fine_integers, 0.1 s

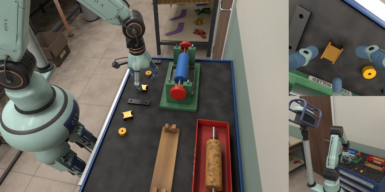R 429 76 1005, 0 0 -100, 17 99 0, 68, tips 0 -42 146, 36 21 147, -36 21 147. Base. Camera 542 -523 1572, -13 67 -74, 99 6 -12
42904,7638,100463,-2639,-31301,5,6783,0,-4209,14645,3614,2090,14658,-3619,2112,14700,0,0,0

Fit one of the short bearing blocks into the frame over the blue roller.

42908,7639,100484,-2650,-31301,6,6362,0,-4278,14646,3353,1913,14745,-3354,1934,14783,-4,-15,0
